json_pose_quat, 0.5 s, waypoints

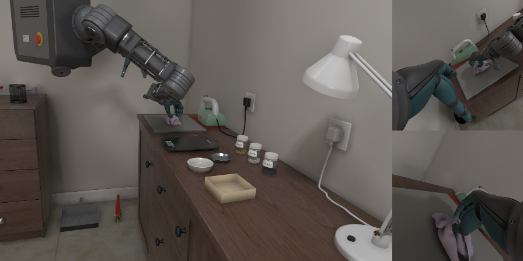R 567 -132 847, 38 2 -93, 93 4 38, 22, tips 15 29 124, 21 66 125, 4 65 125, -12 65 122. L 454 71 1046, 0 -1 -100, -80 60 -1, 96, tips 15 12 123, 21 -106 124, 4 -106 125, -13 -107 122. Base. Camera -595 -1154 1189, 77 58 -26, 61 -79 7
{"right": {"position": [0.567, -0.132, 0.847], "rotation": [0.132, 0.680, 0.708, 0.140], "gripper": 0.022, "thumb": [0.015, 0.029, 0.124], "index": [0.021, 0.066, 0.125], "middle": [0.004, 0.065, 0.125], "ring": [-0.012, 0.065, 0.122]}, "left": {"position": [0.454, 0.071, 1.046], "rotation": [0.002, 0.448, -0.894, 0.007], "gripper": 0.096, "thumb": [0.015, 0.012, 0.123], "index": [0.021, -0.106, 0.124], "middle": [0.004, -0.106, 0.125], "ring": [-0.013, -0.107, 0.122]}, "base": [0.000, 0.000, 0.000]}

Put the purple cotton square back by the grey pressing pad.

{"right": {"position": [0.562, -0.133, 0.873], "gripper": 0.091, "thumb": [0.015, -0.009, 0.125], "index": [0.021, 0.102, 0.125], "middle": [0.004, 0.103, 0.126], "ring": [-0.012, 0.101, 0.123]}}
